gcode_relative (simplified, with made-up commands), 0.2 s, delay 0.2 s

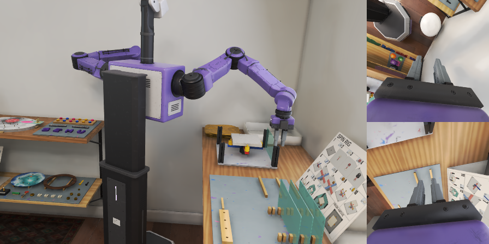R 234 -611 188, 0 0 -100, 46 -89 0, 20. L 393 351 293, 0 0 -100, 71 71 0, 33. Base. Camera -1137 -929 666, 82 49 -29, 53 -85 5

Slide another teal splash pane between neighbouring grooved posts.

T1 G91 G1 X-43.4 Y-17.1 Z-0.1
